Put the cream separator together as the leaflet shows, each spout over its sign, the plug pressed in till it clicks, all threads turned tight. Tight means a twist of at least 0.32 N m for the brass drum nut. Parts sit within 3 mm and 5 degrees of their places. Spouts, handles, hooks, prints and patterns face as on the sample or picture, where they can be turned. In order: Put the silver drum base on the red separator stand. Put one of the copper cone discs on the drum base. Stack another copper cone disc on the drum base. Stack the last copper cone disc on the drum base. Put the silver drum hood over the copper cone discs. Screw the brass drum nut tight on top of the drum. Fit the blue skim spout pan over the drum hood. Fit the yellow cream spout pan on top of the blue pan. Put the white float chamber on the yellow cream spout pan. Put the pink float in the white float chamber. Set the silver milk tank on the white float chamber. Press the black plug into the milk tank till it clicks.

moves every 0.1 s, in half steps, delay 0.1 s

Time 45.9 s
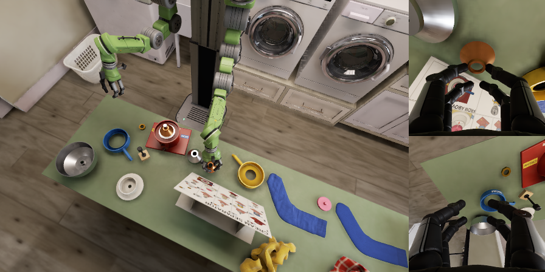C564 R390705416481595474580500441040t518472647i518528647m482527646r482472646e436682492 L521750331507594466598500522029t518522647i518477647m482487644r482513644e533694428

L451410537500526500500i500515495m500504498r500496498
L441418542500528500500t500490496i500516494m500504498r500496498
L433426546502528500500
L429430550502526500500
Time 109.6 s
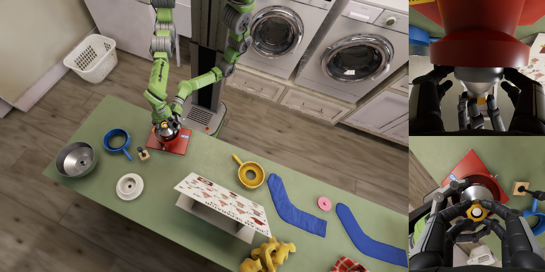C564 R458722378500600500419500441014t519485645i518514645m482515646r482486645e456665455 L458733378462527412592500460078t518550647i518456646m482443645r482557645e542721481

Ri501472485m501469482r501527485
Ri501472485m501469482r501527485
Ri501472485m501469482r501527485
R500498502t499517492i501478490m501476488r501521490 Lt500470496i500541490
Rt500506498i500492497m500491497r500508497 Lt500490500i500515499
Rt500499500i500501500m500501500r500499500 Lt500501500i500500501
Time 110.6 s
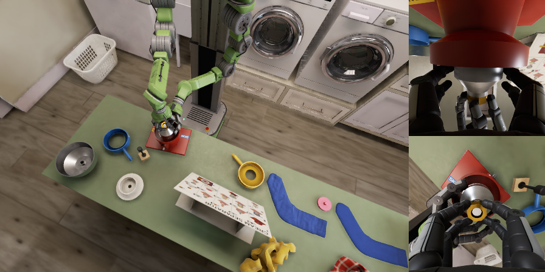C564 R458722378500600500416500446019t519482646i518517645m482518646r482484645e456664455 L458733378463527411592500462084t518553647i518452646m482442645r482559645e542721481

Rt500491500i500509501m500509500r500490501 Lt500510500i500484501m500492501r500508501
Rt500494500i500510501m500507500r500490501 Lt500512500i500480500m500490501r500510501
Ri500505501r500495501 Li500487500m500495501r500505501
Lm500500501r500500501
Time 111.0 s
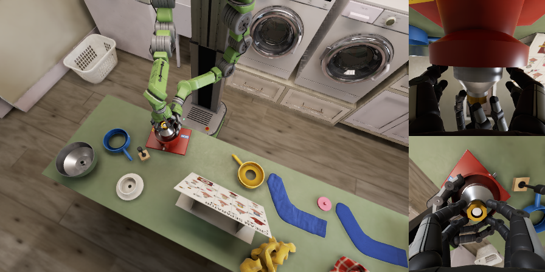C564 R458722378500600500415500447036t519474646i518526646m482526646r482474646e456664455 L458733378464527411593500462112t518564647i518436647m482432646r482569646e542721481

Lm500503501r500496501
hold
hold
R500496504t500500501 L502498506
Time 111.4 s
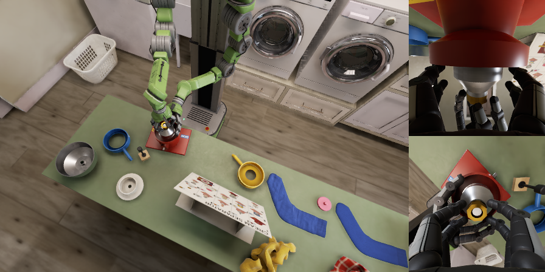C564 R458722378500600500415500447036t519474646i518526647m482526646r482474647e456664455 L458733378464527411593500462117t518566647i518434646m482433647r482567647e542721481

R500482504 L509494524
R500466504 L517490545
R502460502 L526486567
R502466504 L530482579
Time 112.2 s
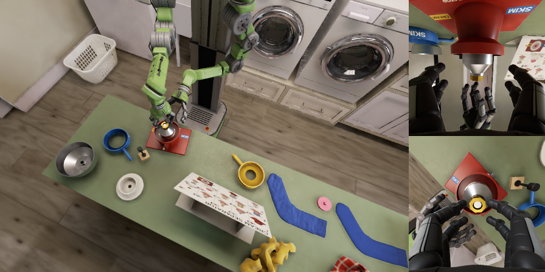C564 R458714378500600500415500447036t519474647i518526647m482526646r482474647e456659455 L465729396464527411593500462117t518566647i518434646m482434647r482566647e555719489

hold
R500498502 L500498502
hold
hold
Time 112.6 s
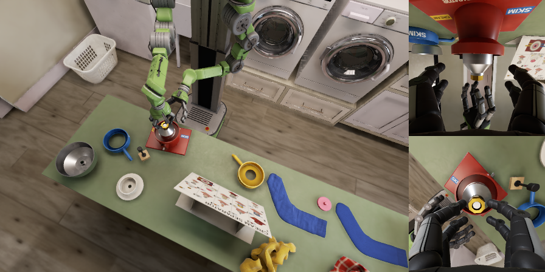C564 R458714378500600500415500447036t519474647i518526647m482526646r482474647e456659455 L465729396464527411593500462117t518566647i518434646m482434647r482566647e555719489

hold
R498500504502492500500t500494500i500505500m500505501r500495500e500508494 L496498504506498496500
R494500502502482502500t500489500i500511500m500511501r500489500e500516490 L494498506516496492500e490498494
R488502502504474504500t500484500i500516500m500516500r500484500e498520488 L494496506526496489500
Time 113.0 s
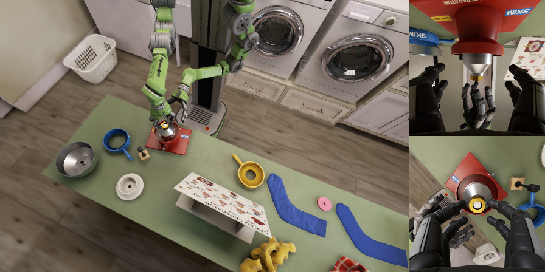C564 R458714378500600501418500443041t519471647i518528647m482528647r482472647e456660455 L465729397465531411593500463117t518566647i518434646m482434647r482566647e555719489

R482504503506468504500t500483500i500518500m500518500r500482500 L496496504532494487500
R476506505506464504500t500482500i500518500m500519500r500481500 L506494500536494487500
R470510507504464506500t500482500i500519500m500519500r500481500e492520494 L518496499538496487500e476494489
R468508507504464506500t500482500i500519500m500518500r500481500 L536492491536496487500
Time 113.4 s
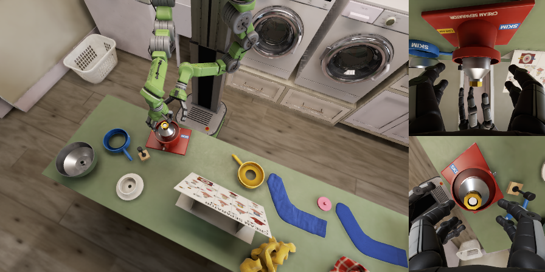C564 R454716378496600504433500426083t519450647i518549647m482549647r482451647e456663453 L466729397472553420594500466117t518566647i518434646m482434647r482566647e549716486

R466510507504462506500t499482499i500519499m500518499r500482499 L554492484536496485500
R464510505504462506500t499484499i500516499m500516499r500484499 L575494474536496487500
R462512507504464508500t500491499 L591496467534494489500
R460510507502464508500t500496500r500495500 L601496463530494491500
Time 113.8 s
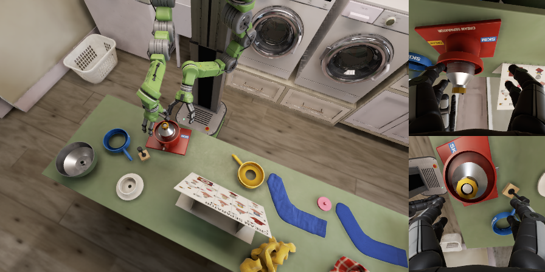C564 R446718379490599505456500410126t518427646i518572646m482572647r482429646e454667453 L479728393479574436595500469117t518566647i518434646m482434647r482566647e544712483

R458512507502464508500 L603498461526496491500
R456514507502464508500 L603498459522496493500
R454514507502464508500 L601498455518494493500
R452512507502464508500 L601500453516494494500
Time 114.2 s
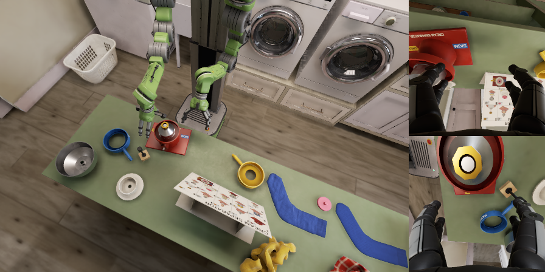C564 R437721380484599503481500402126t518425647i518574646m482574646r482426646e451672454 L501728384485586451596500471117t518566647i518434646m482434647r482566647e542709478

R452514507502464508500 L599502453514496494500
R450516507500464508500 L599502451510496496500
R450518507498464508500 L598502449508494496500
R450516507498464508500 L596504445506494496500
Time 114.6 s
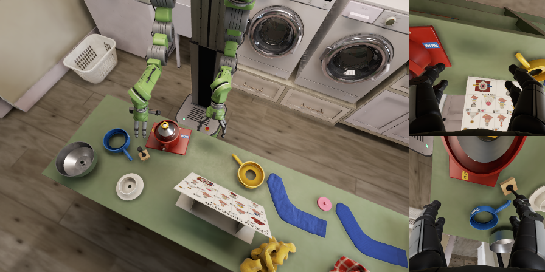C564 R426724380478598498508500400126t518426647i518574646m482574646r482426646e448679456 L522729374488590459597501474117t518566647i518434646m482434647r482566647e542706470

R450514507498462508500 L594504443
R448518506498462508500 L592506441500494498500
R450518507498464508500 L590508437
R450518505498464508500 L586510434496494500500
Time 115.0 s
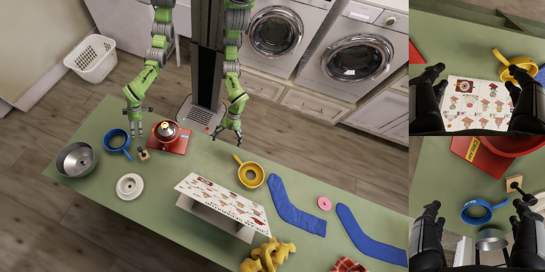C564 R416728381475596490534500406126t518426647i518574646m482574646r482426646e444687460 L543731361491592461597500477117t518566647i518434646m482434647r482566647e545703458

R452518505498464508500 L584510432494494500500
R452518505496464508500 L582512430492494500500
R454518507496462506500e490518512 L580512428490494500500e532498443
R454518505494462506500 L578514426488492500500
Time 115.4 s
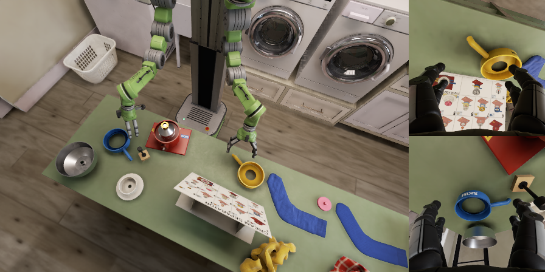C564 R405732381473595481558500418126t518426647i518574646m482574646r482426646e441693465 L561733346491590458598501480117t518566647i518434646m482434647r482566647e551701446

R454518505494464506500 L572512428488492500500
R456518503494464506500 L556508442492492500500
R458518503494462506500 L537506459498494498500
R460520503494462504500 L517502478
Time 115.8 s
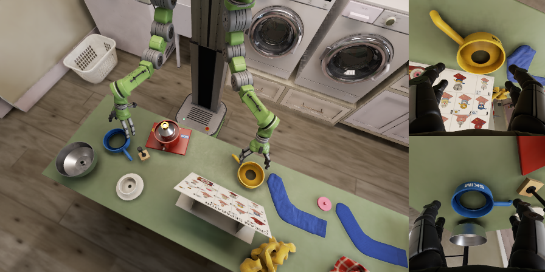C564 R396736381476593471578500437126t518426647i518574646m482574646r482426646e436697469 L575736332493588453599501485117t518566647i518434646m482434647r482566647e558698435

R462520503494464504500 L502498494498498498500
R464520501494464504500
R468522499492464504500
R474524497492464504500
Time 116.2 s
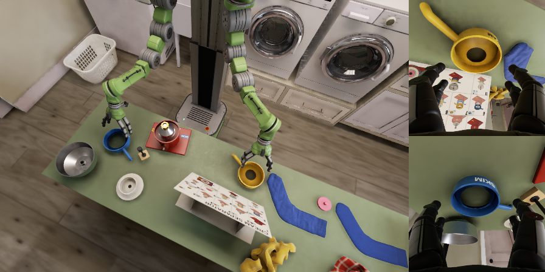C564 R389741380483591461592500460126t518426647i518574646m482574646r482426646e432700473 L577736330494588453599500486117t518566647i518434646m482434647r482566647e560697433

R478526495492466502500 L498500502
R484522494494472502500
R492518494496482502500
R498510498498492500500
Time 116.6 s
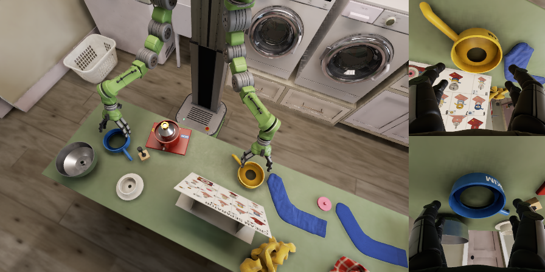C564 R385746378491589454598500481126t518426647i518574646m482574646r482426646e428701474 L576737330494588453599499486117t518566647i518434646m482434647r482566647e559697433

R498502500
hold
Re500510498
hold
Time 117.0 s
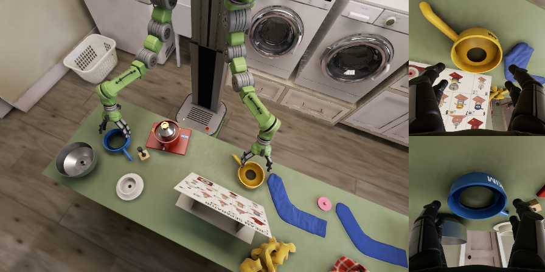C564 R385747378492588454599500483126t518426647i518574646m482574646r482426646e427701474 L576736330494588453599499486117t518566647i518434646m482434647r482566647e559697433

hold
hold
Rt500496498i500504498m500505498r500495498
Rt500487492i500514493m500514493r500486493
Rt500478485i500523486m500523486r500477486
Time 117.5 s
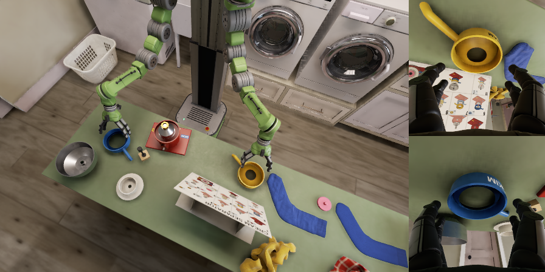C564 R385747378492588454599500483126t518425646i518575646m482575646r482425646e427702474 L576737330494588453599499486117t518566647i518434646m482434647r482566647e559697433

Rt500478483i500524484m500523484r500477484
Rm500516488r500484488
hold
hold
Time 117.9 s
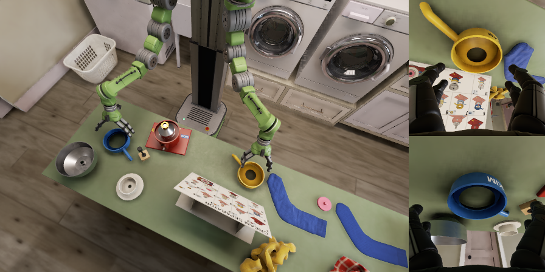C564 R385747378492588454599500483126t518401629i518599631m482599631r482401631e427702474 L576737330494588453599499486117t518566647i518434646m482434647r482566647e559697433

hold
R498518492500498500500t500503502i500497502m500497502r500503502
R497536482t500508507i500490506m500490506r500510506
R497544480t500506505i500496503m500497503r500504503
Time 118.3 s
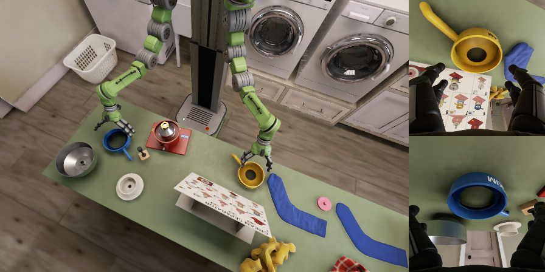C564 R385748377492588454599500484126t518399628i518601629m482601630r482399629e427702473 L576736330494588453599499486117t518566647i518434646m482434647r482566647e559697433

R497538480t500506504i500490506m500490506r500509506
R496530486t500503503i500498501m500498501r500502501
R498520492t500505504i500496502r500504502
Ri500497502m500498501r500502501
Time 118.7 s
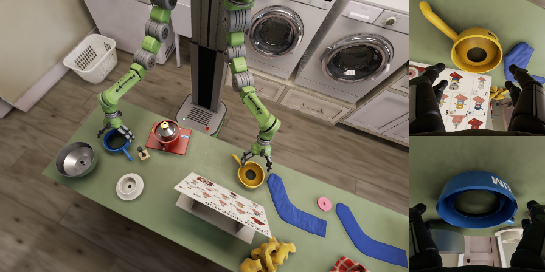C564 R384757372493588454599500484126t518407634i518592635m482591636r482408635e425699469 L576737330494588453599499486117t518566647i518434646m482434647r482566647e559697433

Rt500502501i500495502m500494503r500501500
Rt500511505i500481509m500479510r500515507
Rt500501500i500500501m500499500r500502501
Rt500500501i500503500m500502500r500501501
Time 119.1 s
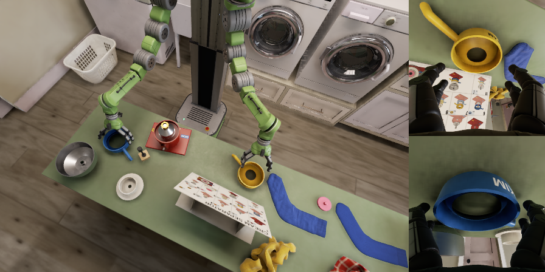C564 R384758372492588454599500484126t518413637i518585639m482585639r482412637e425699469 L576736330494588453599499486117t518566647i518434646m482434647r482566647e559697433

Rt500502503i500501501m500501501r500501503
Rt500509507i500491506m500492506r500509507
Rt500512507i500486507m500488507r500511507
Rt500512505i500487505m500488505r500514506
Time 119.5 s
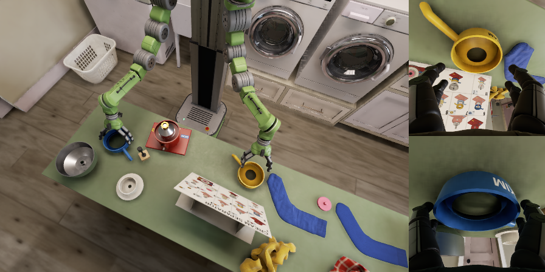C564 R384758372492588454599500484126t518417642i518583641m482583641r482416641e425699469 L576737330494588453599499486117t518566647i518434646m482434647r482566647e559697433

Rt500505501i500499500m500492503r500507503
R500500502t500498498i500498501m500497501
Rt500502500i500489504m500489504r500512504
Rt500508503i500480507m500481506r500520506
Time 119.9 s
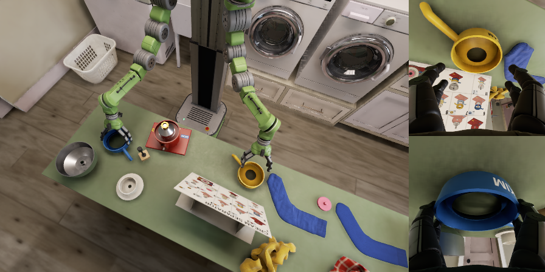C564 R384758372492588454599500484126t518424644i518577644m482577645r482423645e425699469 L576737330494588453599499486117t518566647i518434646m482434647r482566647e559697433

Rt500510504i500480506m500479506r500523507
R498496504
R498478504500498500500i500483505m500481506r500523507
R500452500
R504422492498494500500m500482505
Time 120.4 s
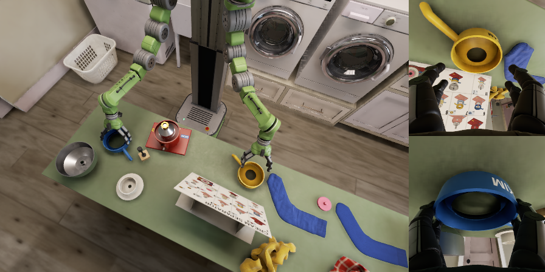C564 R384757372493588454599500485126t519424644i518574646m482574646r482423645e425699469 L576737330494588453599499486117t518566647i518434646m482434647r482566647e559697433

R512404486500490500500
R521396479500488500500
R531402471500488500500
R547410471500486500500
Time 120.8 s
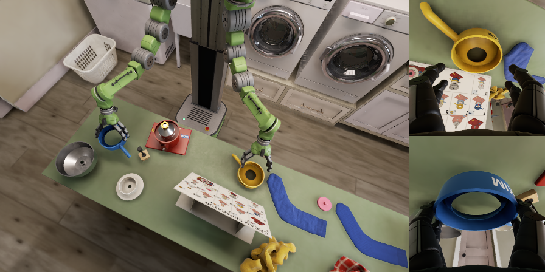C564 R386739369495588453600500490126t519424645i518574646m482574646r482423645e425694466 L576736330494588453599499486117t518566647i518434646m482434647r482566647e559697433

R559414476500486500500
R570424490500484498500
R578434502500484498500
R588446515500484500500
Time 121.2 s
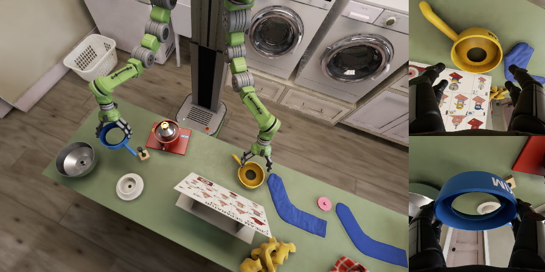C564 R398721363500588453600500501126t519424645i518574646m482574646r482423645e428687461 L576737330494588453599499486117t518566647i518434646m482434647r482566647e559697433

R591454523500484500500
R593462529500484498500
R595470531500482498500
R597476533500480498500
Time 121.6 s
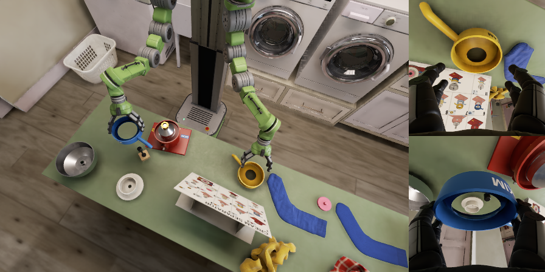C564 R417711367505588453599501512126t519424645i518574646m482574646r482423645e435688463 L577737330494588453599499486117t518566647i518434646m482434647r482566647e559697433

R597480535502480498500
R597484535502478498500
R599490533500474498500
R597498531500472498500
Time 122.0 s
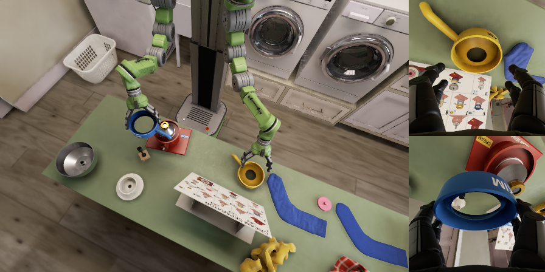C564 R438707373512588454597501526126t519424645i518574646m482574646r482423645e443691467 L576737330494588453599499486117t518566647i518434646m482434647r482566647e559697433

R589508529500472500500
R563518522500476500500
R534524513502482498500
R512516506
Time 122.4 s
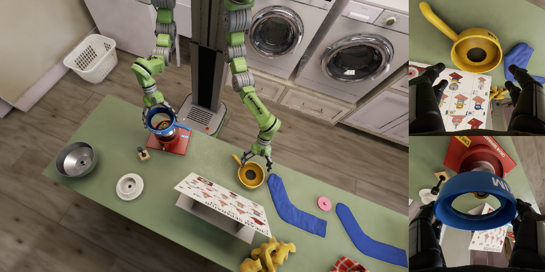C564 R456708378520588457590501544126t519424645i518574646m482574646r482423645e450694471 L577737330494588453599499486117t518566647i518434646m482434647r482566647e559697433

Re500516492
hold
R500498504
R500502504
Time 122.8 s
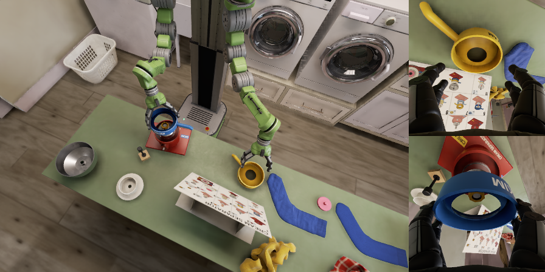C564 R458710379522588459588500547126t519424645i518574646m482574646r482423645e450695470 L576737330494588453599499486117t518566647i518434646m482434647r482566647e559697433

R502520504i500484505m500483505r500524507
R502540504
R500558504
R498564504
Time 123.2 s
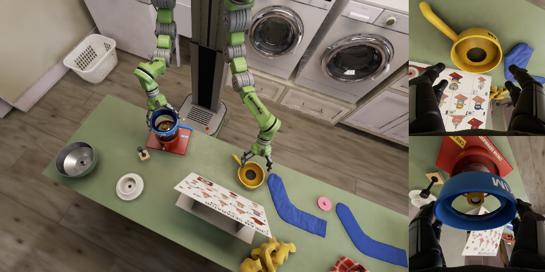C564 R458715379522588459588500547126t519424645i518574646m482575646r482423645e450698472 L577737330494588453599499486117t518566647i518434646m482434647r482566647e559697433

R498564504498502500500
R500556504
R500540504
R500524502
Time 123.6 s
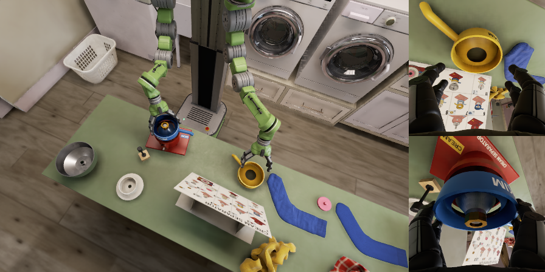C564 R458728379522588458589500547126t519424645i518574646m482575646r482423645e450704476 L576737330494588453599499486117t518566647i518434646m482434647r482566647e559697433

R500518504
R498514504
R498508504
Re500506492
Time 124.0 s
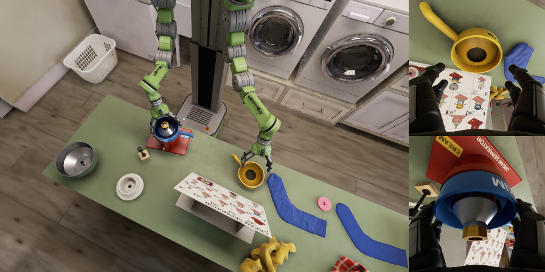C564 R458733379522588458589500547126t519424645i518574646m482575646r482423645e451706477 L576737330494588453599499486117t518566647i518434646m482434647r482566647e559697433

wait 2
Rt500507502i500488504m500487504r500519506
Rt500502501i500496502m500496502r500506503
Rt500499500i500501500m500501500r500499500
Rt500498500i500501500m500501500r500499499
Rt500498500i500501500m500501500r500499499
Rt500498499i500501499m500502499r500498498
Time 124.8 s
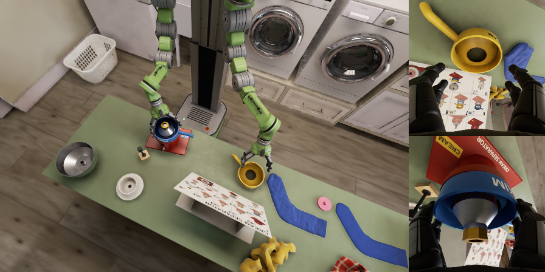C564 R458733379522588458589500546126t519421644i518577645m482577645r482421644e451706477 L576737330494588453599499486117t518566647i518434646m482434647r482566647e559697433

Rt500495497i500505497m500505497r500495496
Rt500491493i500511493m500510494r500489492
Rt500490493i500512492m500511493r500488492
R500498502t500494496r500492495
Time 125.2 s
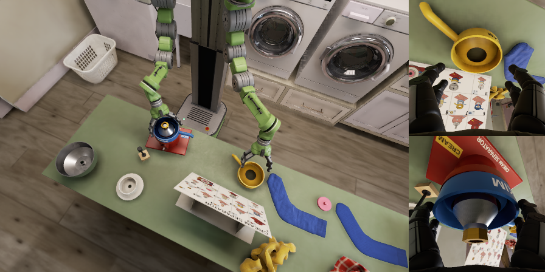C564 R458734379522588458589500546126t519414639i518584641m482584641r482414639e451706477 L576737330494588453599499486117t518566647i518434646m482434647r482566647e559697433

Rt500498499i500504498m500504497r500498499
Rr500502501
hold
Ri500499500
R498494504
R496474508
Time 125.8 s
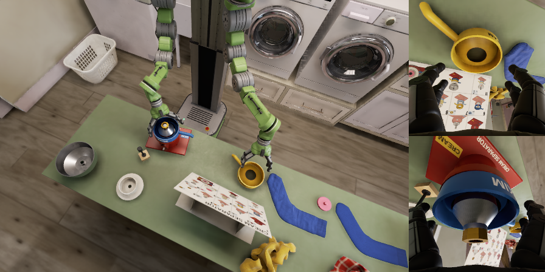C564 R458733379522588458589500546126t519410637i518589637m482589637r482411637e451706477 L576737330494588453599499486117t518566647i518434646m482434647r482566647e559697433

R494450514
R491426520
R489414522
R489424520
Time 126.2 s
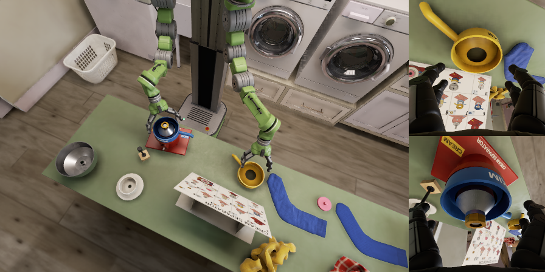C564 R457724381522588458589500546126t519410637i518589637m482589637r482411637e450704477 L576737330494588453599499486117t518566647i518434646m482434647r482566647e559697433

R492444514
R496470508
R498488504
hold
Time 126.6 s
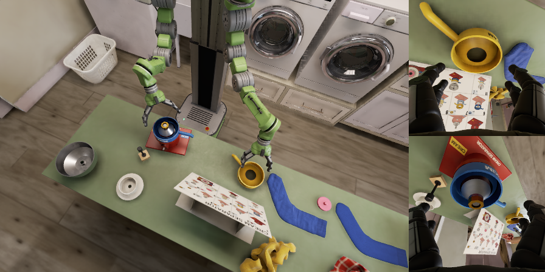C564 R456712383522588458589500546126t519410637i518589637m482589637r482411637e449699475 L576736330494588453599499486117t518566647i518434646m482434647r482566647e559697433

hold
R482500507500508500500 L500518506500506500500t501506500i500494500m500494500r500506500
R462502511500516500500 L502540506500512500500t501508500i500492500m500492500r500508500
R432506516500522500500 L502550502502514502500m500494500
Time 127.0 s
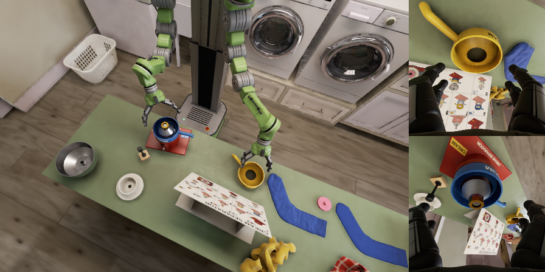C564 R455712384521588458589500545126t519410637i518589637m482589637r482411637e449699475 L576738330493588453599499485120t518568647i518432646m482432647r482568647e559697433

R407508519500526500500 L500542498500512502500t500502500
R393508523500526500500 L498524498
R391508523502524500500 L498508502
R393508523502522500500
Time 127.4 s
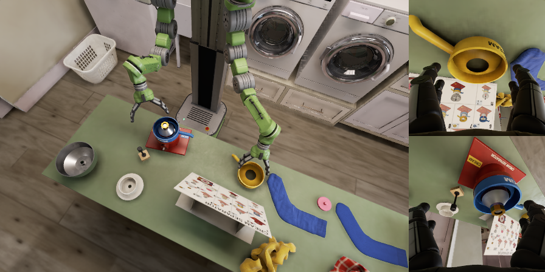C564 R437714387514588455596500529126t519410637i518589637m482589637r482411637e444700479 L577747330489588454597501477126t519574647i518426646m482426647r482574647e561699432

R393508523500522502500
R393508523500522502500
R395506523500522502500
R395506523500524500500
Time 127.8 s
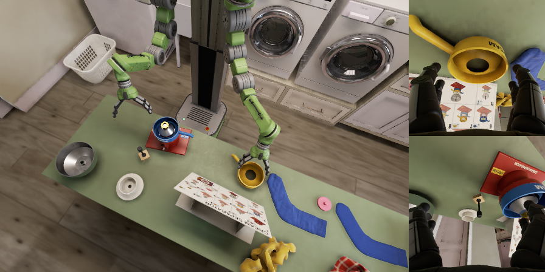C564 R414716391506589454599500513126t519410637i518589637m482589637r482411637e436701481 L577747330489588454597500477126t519574647i518426646m482426647r482574647e561699432

R393508523500524500500
R393508521500524502500
R401508521500526502500
R428504516500524502500
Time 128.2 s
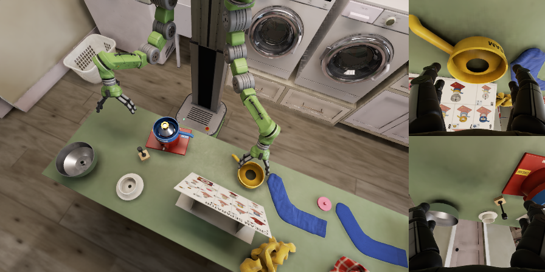C564 R392718395499589454600500496126t519410637i518589637m482589637r482411637e428699482 L577747330489588454597501477126t519574647i518426646m482426647r482574647e561699432

R456502513500520500500
R480498505
R494498504500504502500
hold
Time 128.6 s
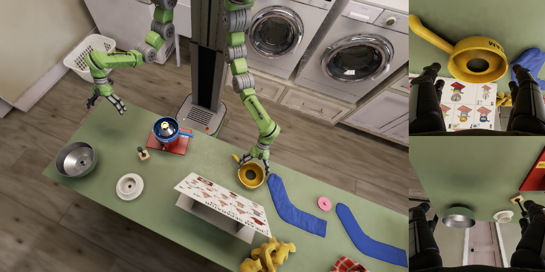C564 R380719397493589455598499482126t519410637i518589637m482589637r482411637e425699482 L576747330489588454597500477126t519574647i518426646m482426647r482574647e561699432

hold
hold
Lt500505497i500496498m500495498r500504498
Lt500514492i500486493m500486493r500514493
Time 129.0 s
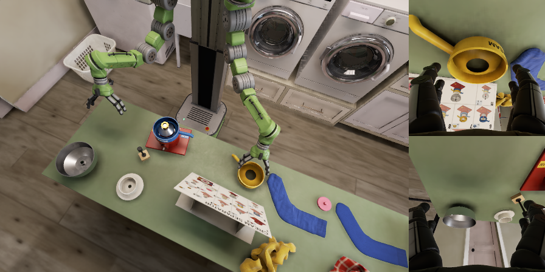C564 R380719397491589455598500482126t519410637i518589637m482589637r482411637e425699482 L577747330489588454597500477126t519574647i518426646m482426647r482574647e561699432

Lt500522485i500477486m500477486r500523486
Lt500522483i500477484m500477484r500523484
Li500484488m500483488r500516488
Lm500491493
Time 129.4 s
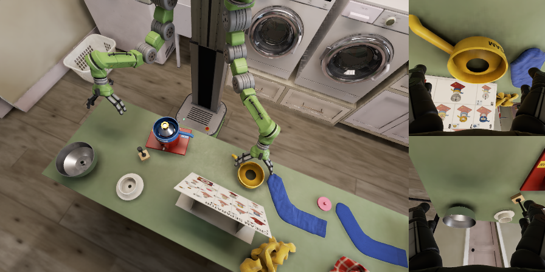C564 R380719397491589455598500482126t519410637i518589637m482589637r482411637e425699482 L577747330489588454597500477126t519598630i518403633m482403633r482597633e561699432

hold
hold
L498516492t500497502i500503502m500503502r500497502
L497534482500500498500t500492507i500510506m500510506r500491506
